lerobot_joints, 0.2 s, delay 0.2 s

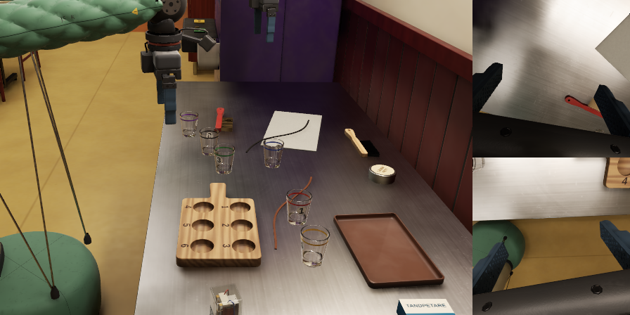R joints -32 59 29 121 64 -98 13, 459 -642 167, 0 0 -100, 0 -100 0, 110. L joints 67 8 -74 79 -115 97 -114, 816 -165 208, 0 0 -100, 0 -100 0, 110. Torso joints 872. Camera 337 -1609 516, 25 87 -43, 97 -26 3
{"right_j1.pos": -31.7, "right_j2.pos": 58.9, "right_j3.pos": 29.2, "right_j4.pos": 120.8, "right_j5.pos": 63.9, "right_j6.pos": -97.5, "right_j7.pos": 12.9, "right_grip.pos": 100, "left_j1.pos": 67.3, "left_j2.pos": 7.8, "left_j3.pos": -73.5, "left_j4.pos": 78.6, "left_j5.pos": -115.1, "left_j6.pos": 97.2, "left_j7.pos": -114.2, "left_grip.pos": 100, "t1.pos": 872.0}

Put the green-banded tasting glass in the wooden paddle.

{"right_j1.pos": -30.1, "right_j2.pos": 60.6, "right_j3.pos": 26.1, "right_j4.pos": 119.3, "right_j5.pos": 64.3, "right_j6.pos": -95.8, "right_j7.pos": 9.9, "right_grip.pos": 88, "left_j1.pos": 67.3, "left_j2.pos": 7.7, "left_j3.pos": -73.5, "left_j4.pos": 78.4, "left_j5.pos": -115.1, "left_j6.pos": 97.2, "left_j7.pos": -114.3, "left_grip.pos": 100, "t1.pos": 872.0}
